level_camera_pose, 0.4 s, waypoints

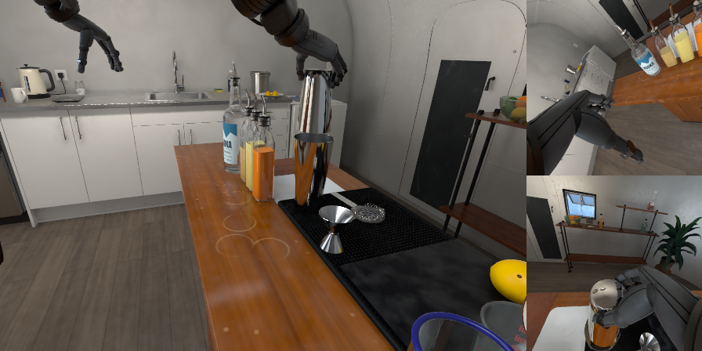R 114 41 636, 10 77 63, 99 0 -16, 54, tips 12 6 105, 18 72 106, 3 73 105, -11 70 102. L -381 40 729, 0 100 0, -44 0 -90, 81, tips 13 10 103, 18 -89 104, 3 -89 105, -11 -90 102. Camera 362, 1 39 92, 100 -2 0
R529510409510577563599500484054t500500500i500500500m500500500r500500500 L405510432500600500456500410081t500500500i500500500m500500500r500500500

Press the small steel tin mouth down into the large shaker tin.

R529521409510577563599500484039t501519498i500490500m500492499r500498500
